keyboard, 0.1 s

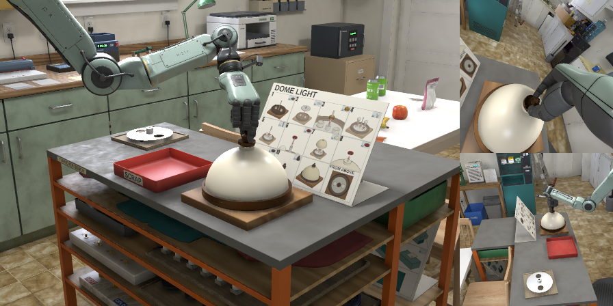R 42 408 1394, 1 100 0, 30 0 -96, 11, tips 19 35 149, 21 77 150, 8 52 90, -13 48 80. Base. Camera 606, 0 31 95, 100 1 0

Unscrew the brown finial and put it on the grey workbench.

> f1 s1 x11 thumb 0 5 -1 index 0 -5 -1 middle 0 0 -3 ring 0 0 -2
